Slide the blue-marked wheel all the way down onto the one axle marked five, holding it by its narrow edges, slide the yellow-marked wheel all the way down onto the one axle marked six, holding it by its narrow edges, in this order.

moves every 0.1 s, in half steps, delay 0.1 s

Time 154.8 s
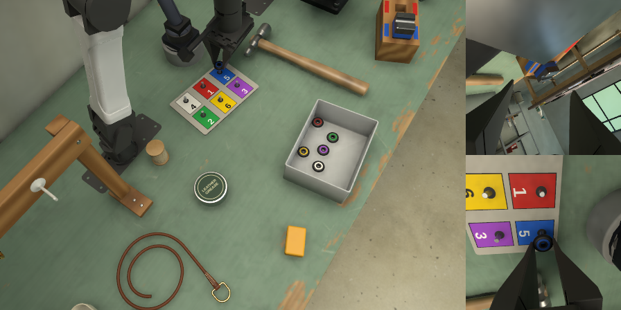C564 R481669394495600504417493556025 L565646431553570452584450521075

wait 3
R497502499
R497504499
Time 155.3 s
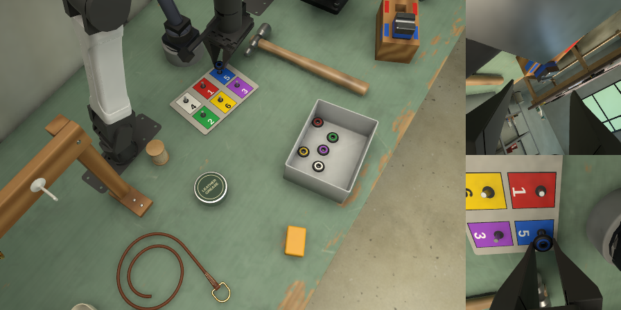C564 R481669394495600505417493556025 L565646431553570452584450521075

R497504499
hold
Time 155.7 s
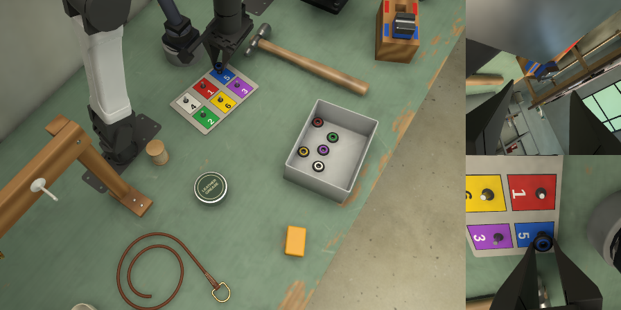C564 R481670394495600505417493556025 L565646431553570452584450521075

hold
R499504503
R499506503
R501506502
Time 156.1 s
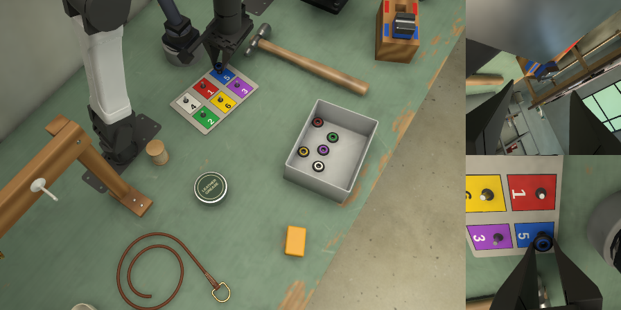C564 R481670394495600505417493556025 L565646431553570452584450521075

R500506500
hold
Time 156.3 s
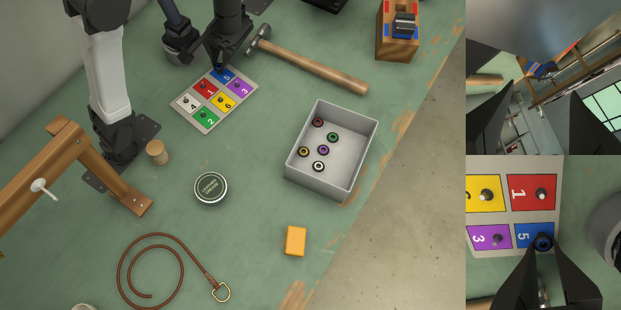C564 R481670394495600505417493556025 L565646431553570452584450521075

hold
hold
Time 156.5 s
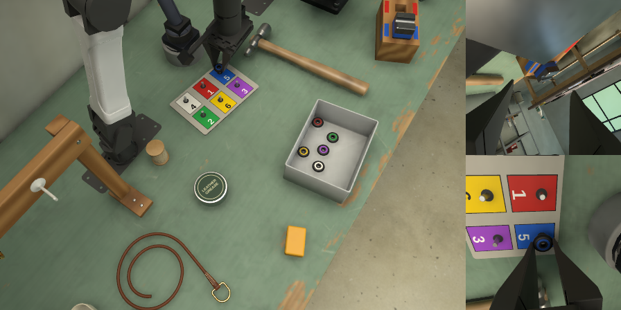C564 R481671394495600504417493556025 L565646431553570452584450521075

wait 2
R499512503
R498520501
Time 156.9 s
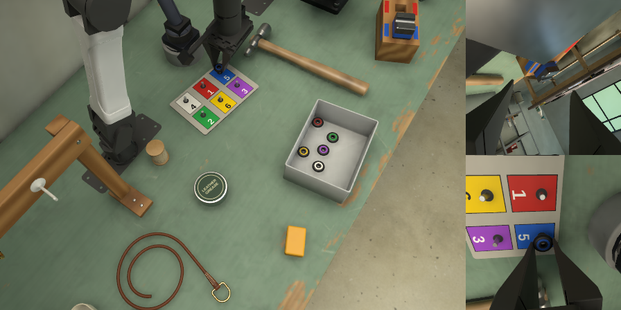C564 R481671394495600504417493556025 L565646431553570452584450521075

R498520501
R499516503
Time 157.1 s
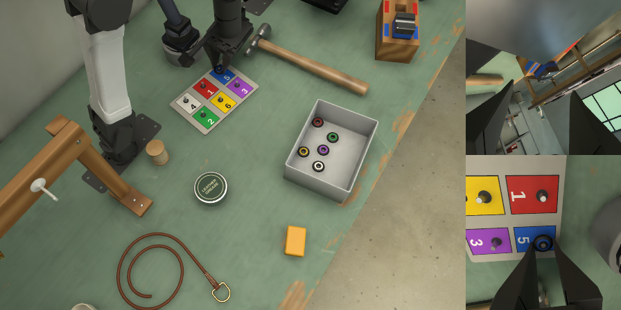C564 R481673394495600505417493556025 L565646431553570452584450521075

R498510501
hold
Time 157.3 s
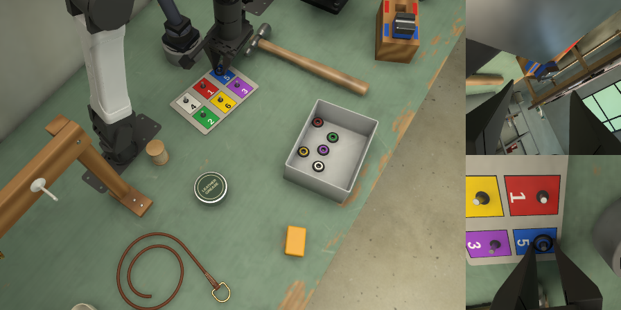C564 R481674394495600505417493556025 L565646431553570452584450521075

R498506501
hold
hold
R500500500500500500500
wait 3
R500502500500500500510
R500504500501500502509
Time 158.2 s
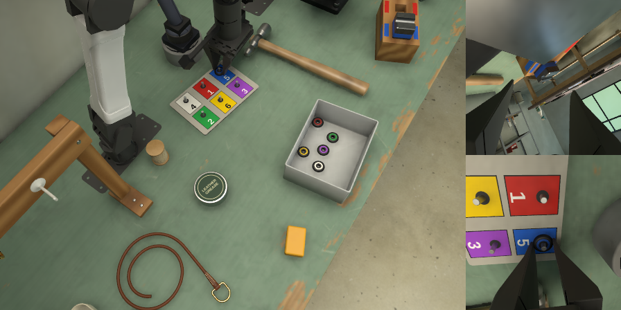C564 R481674394495600505417493556025 L565646431553570452584450521075

R500506500
hold
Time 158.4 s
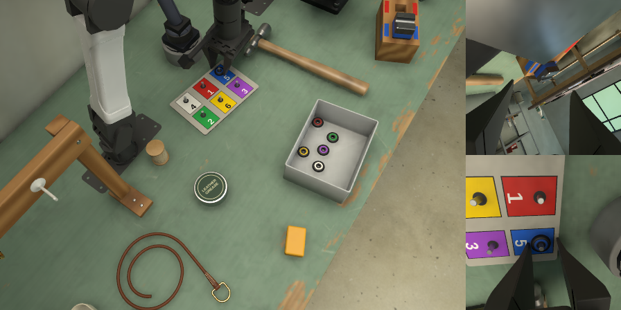C564 R480674394494600505417492556034 L565646431553570452584450521075

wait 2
R502482499
R504460495501502497500
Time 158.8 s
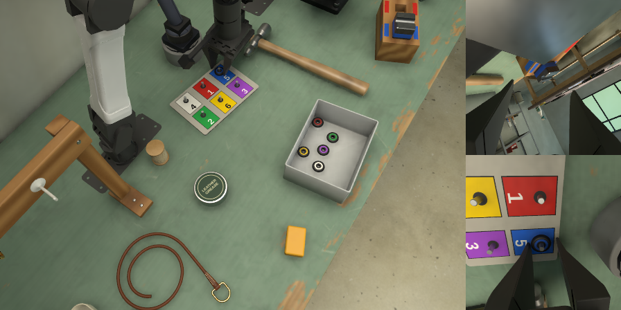C564 R480674394494600505417492556034 L565646431553570452584450521075

R518440474509508484500
R536438448518516470500
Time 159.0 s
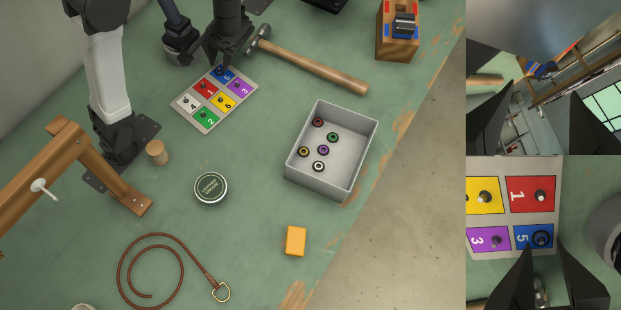C564 R481669393496600506418493557034 L565646431553570452584450521075

R551442426523522458500
R561450412524526453500
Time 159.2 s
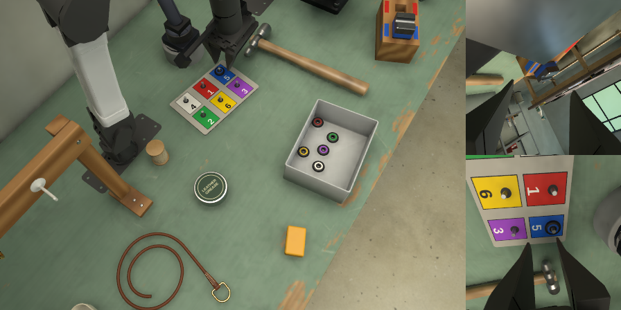C564 R485663388507599513421498561034 L565646431553570452584450521075

R564456405520530453500
R564460401514530456500
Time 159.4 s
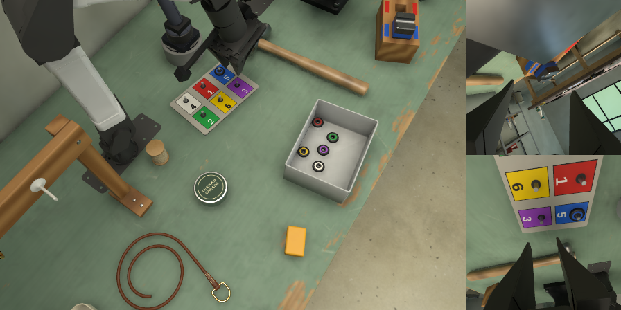C564 R491659380524595520427504568034 L565646431553570452584450521075

R564468401507530462500
R568474399501532472500
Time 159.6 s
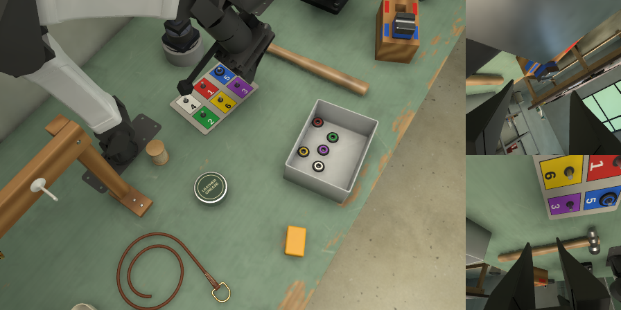C564 R497655371539589521435511576034 L565646431553570452584450521075

R568480399498532488500
R567486397497532499500
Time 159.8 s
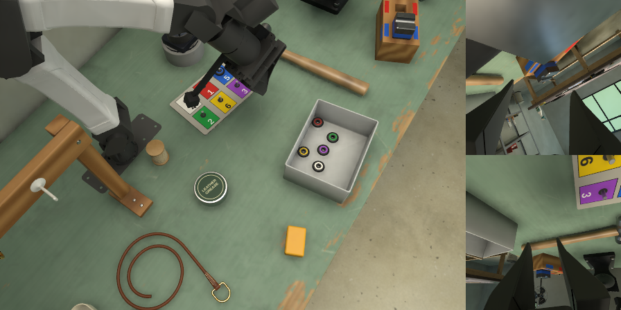C564 R504653362548586516445515582034 L565646431553570452584450521075

R569492398497532511500
R569498401497530520500
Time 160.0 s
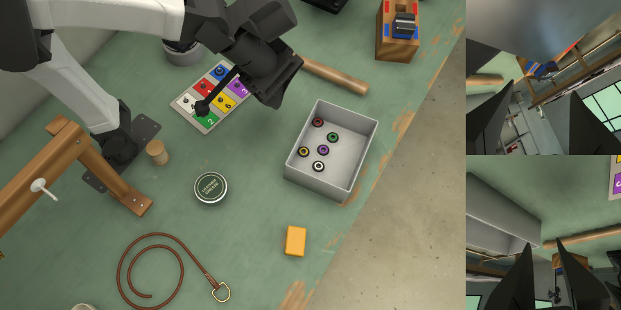C564 R511652352549586510454516587034 L565646431553570452584450521075

R565502403499528530500
R562506405502528538500
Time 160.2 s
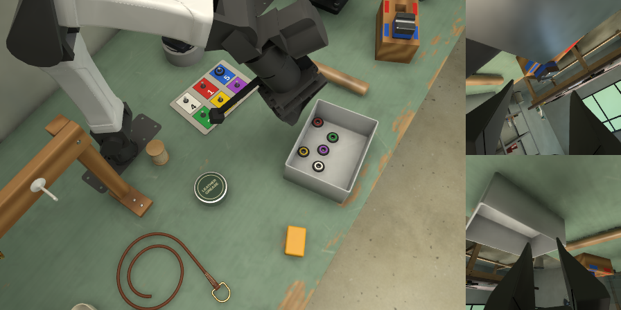C564 R518651343544590504462514592034 L565646431553570452584450521075

R556508415504526541500
R546510427506524540500
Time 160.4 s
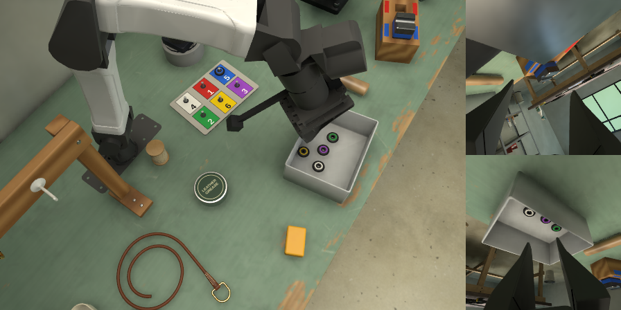C564 R524652334532595501469509595034 L565646431553570452584450521075

R533510441508518535500
R526510452506514527500
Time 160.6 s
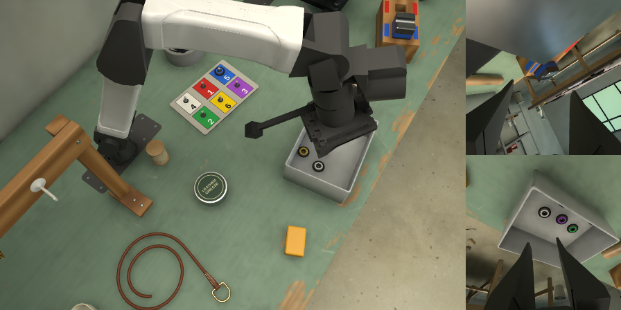C564 R528652327520598501475504597034 L565646431553570452584450521075

R516506471502510517500
R507504487
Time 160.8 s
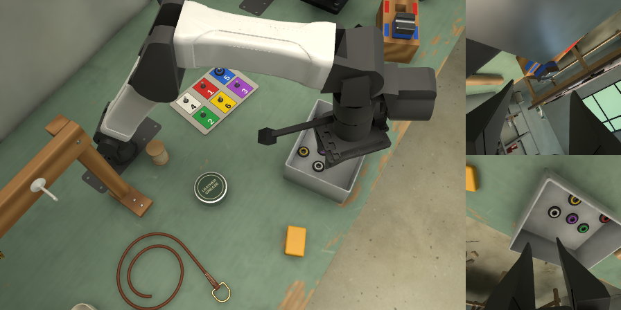C564 R530653323512599502479501598034 L565646431553570452584450521075

R503502496501502502500
hold
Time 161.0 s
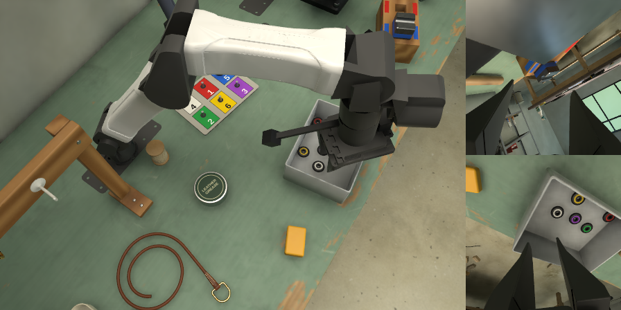C564 R531653322510599502481500598034 L565646431553570452584450521075

hold
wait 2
R499502510501510502500
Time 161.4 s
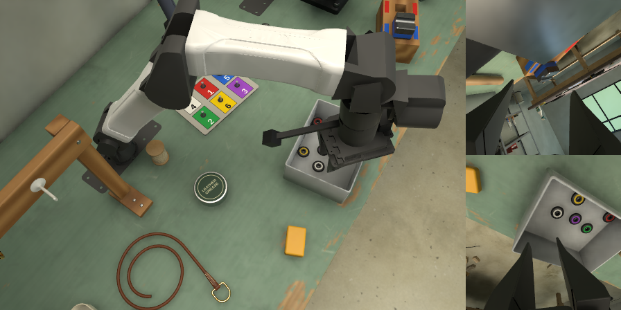C564 R531653322510599502481500598034 L565646431553570452584450521075

R498504517501522502500
R497508524500532504500
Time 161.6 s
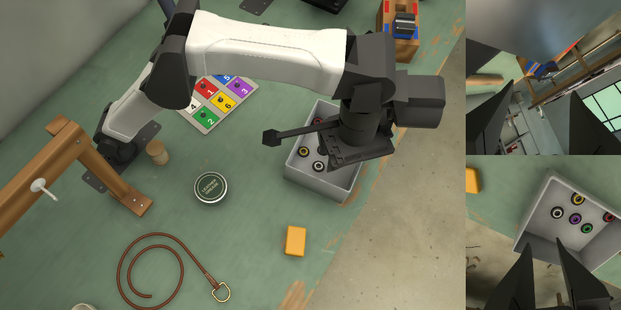C564 R531654323510599502482500598034 L565646431553570452584450521075

R496510530500538504500
R495510532500540504500
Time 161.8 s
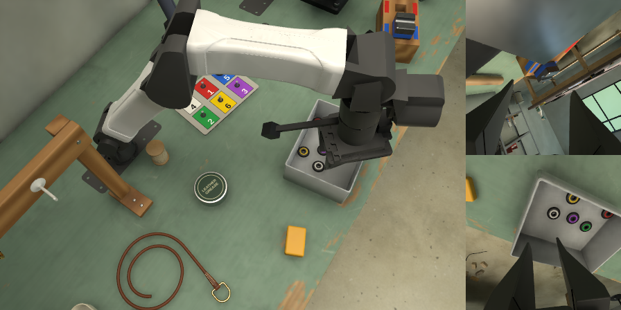C564 R531654325509600501492500600034 L565646431553570452584450521075

R495510532500542504500
R496508534500542504500
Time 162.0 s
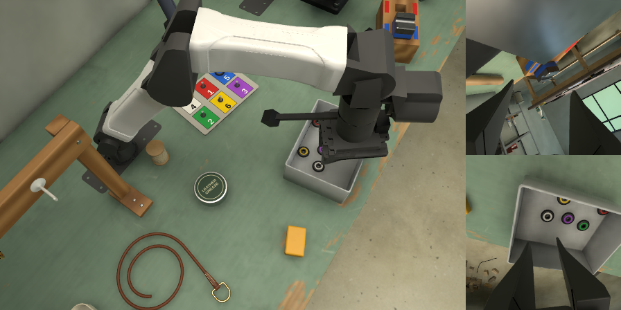C564 R530655328508600500505499600034 L565646431553570452584450521075

R496508534500540504500
R498508533500540504500
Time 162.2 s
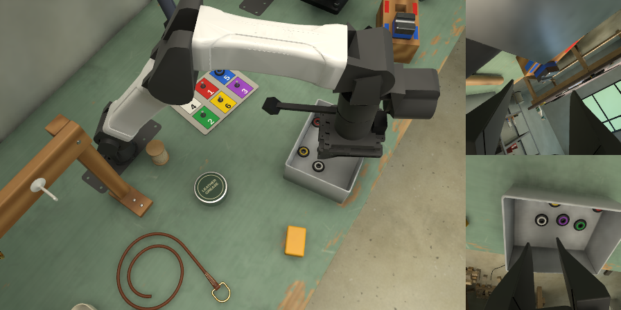C564 R529656331506600499519499598034 L565646431553570452584450521075

R497508531500540504500
R492520527499534507500
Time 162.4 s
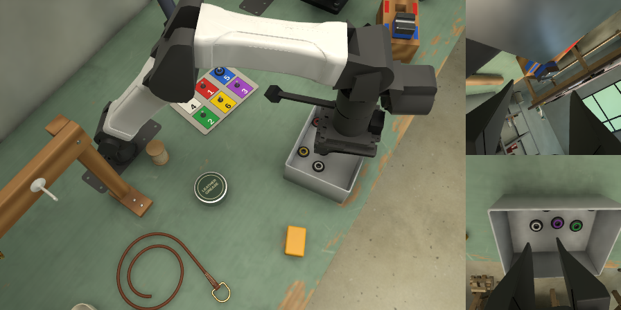C564 R529657334504600499531500595034 L565646431553570452584450521075

R488536520500526512500
R484552513501514511500
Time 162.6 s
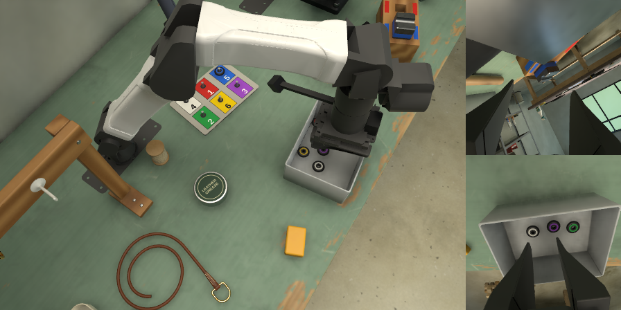C564 R529658337502600499543500590034 L565646431553570452584450521075

R482562508500506509500
R482560505
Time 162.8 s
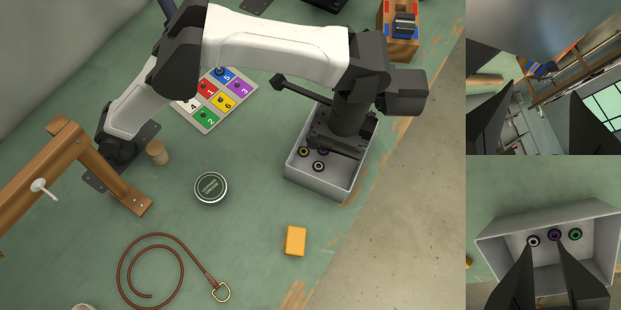C564 R527663339498600499548502588034 L565646431553570452584450521075

R489546504
R493528504
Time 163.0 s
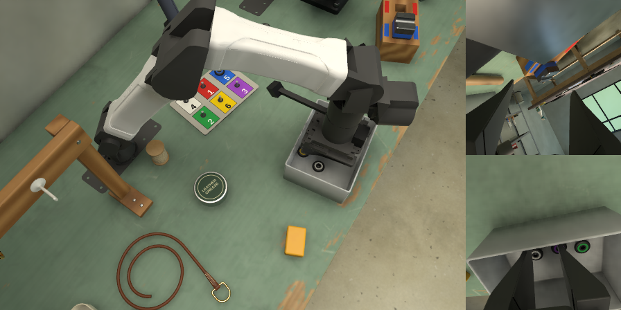C564 R525669339496600499548503588034 L565646431553570452584450521075

hold
hold
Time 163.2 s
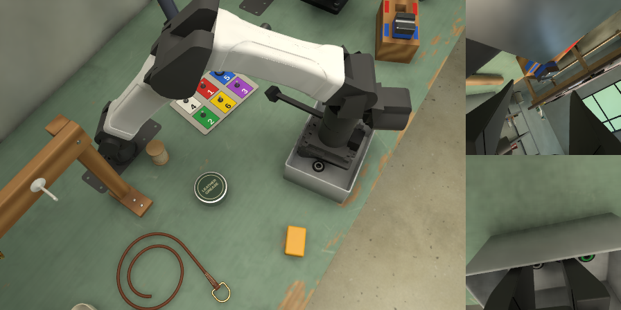C564 R525672339496600499548503588034 L565646431553570452584450521075

hold
hold
R501504497
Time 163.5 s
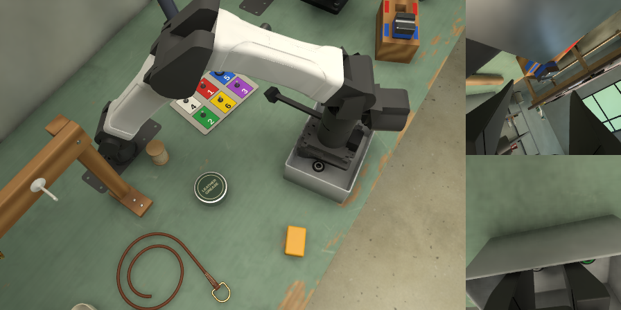C564 R524673339496600499548503588034 L565646431553570452584450521075

R501508497
R502510499500500500500
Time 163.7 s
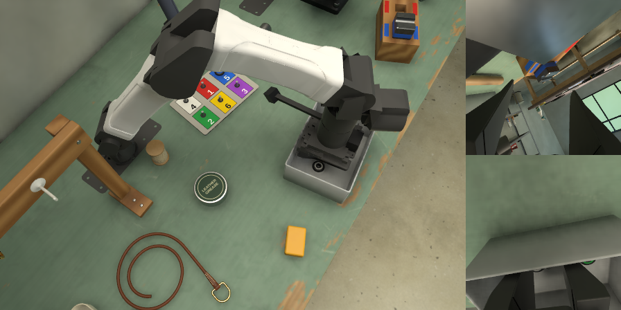C564 R524673339496600499548503588034 L565646431553570452584450521075

R502512499
R502510499501500502500
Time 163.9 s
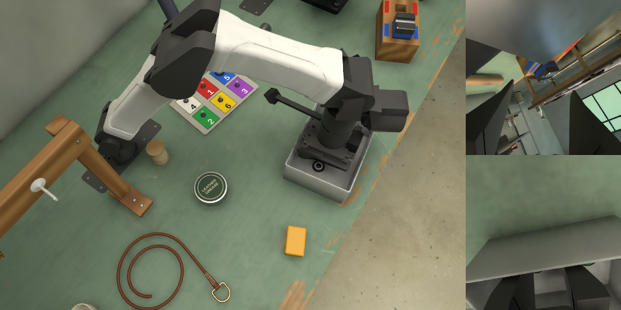C564 R525674339496600499548503587034 L565646431553570452584450521075

hold
hold
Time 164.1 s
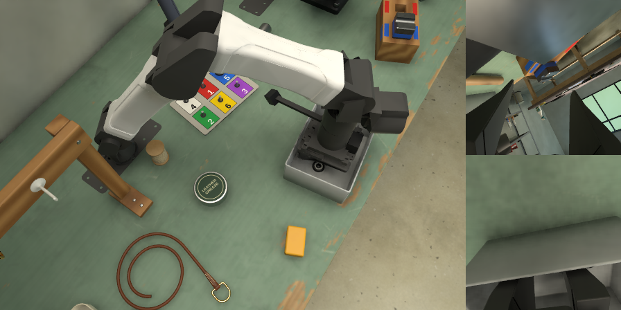C564 R525675339495600499548503587034 L565646431553570452584450521075

R500500500500500500495
hold
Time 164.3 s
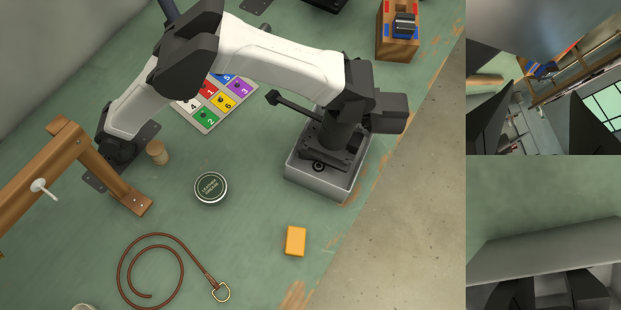C564 R525675339495600499548503587032 L565646431553570452584450521075

R500502500500500500495
hold
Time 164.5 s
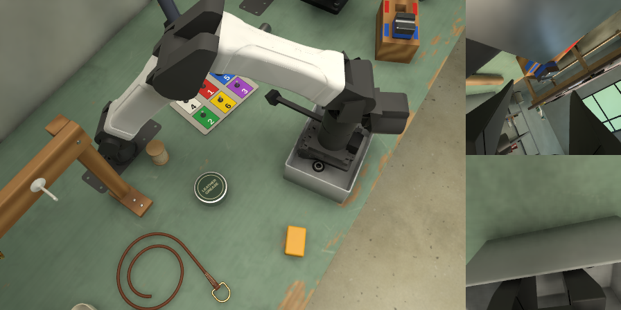C564 R525675339495600499548503587025 L565646431553570452584450521075

R500502500500500500495
hold
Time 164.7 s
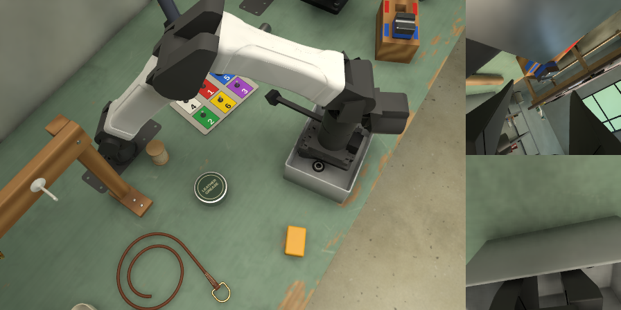C564 R525675339495600499548503587025 L565646431553570452584450521075

R499500498
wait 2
R504478500
R508450498
